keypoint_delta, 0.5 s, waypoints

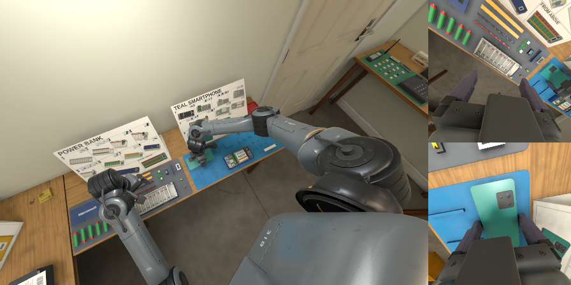R -82 885 292, -1 100 0, -45 -1 89, 84. L -317 681 79, 0 100 0, 62 0 79, 94. Base. Head -52 66. Camera 902, 0 91 41, 100 0 0

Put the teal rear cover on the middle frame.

R500500500492499516508500484 L500500500 B500500500
